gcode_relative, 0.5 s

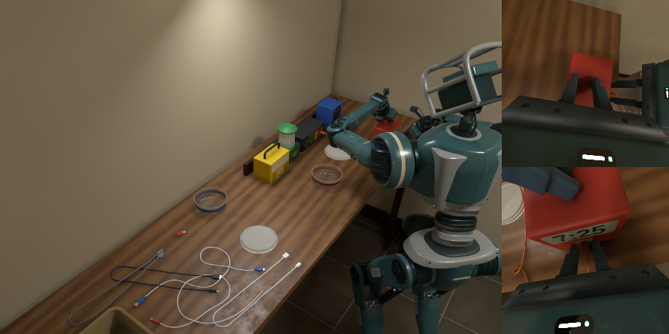R 567 -128 47, 50 44 -75, 66 -75 0, 26. L 622 -78 116, 44 -52 -73, -77 -64 0, 27. Base. Camera -978 845 1087, 80 -14 -58, -17 -98 0

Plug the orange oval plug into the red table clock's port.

T1 G91 G1 X-6.5 Y-4.4 Z54.1 A-0.5 B0.0 C0.5 S25.9
T2 G91 G1 X-5.3 Y6.3 Z55.6 A0.0 B0.0 C0.0 S27.9
